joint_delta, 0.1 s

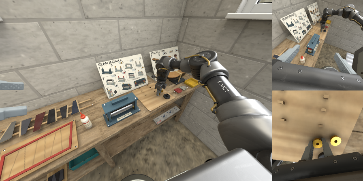R joints 100 29 -126 61 -66 23 -94, 639 -386 844, 0 0 -100, 60 -80 0, 27. L joints 168 73 -126 141 -34 23 -56, 375 212 1217, 42 -75 -51, -88 -47 -3, 110. Torso joints 671. Base. Head -17 40. Camera 132 -25 1377, 73 -22 -65, -29 -96 0

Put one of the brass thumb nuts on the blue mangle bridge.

R510501501504492503499473 L501501500500499500500500 B500500500 E499501
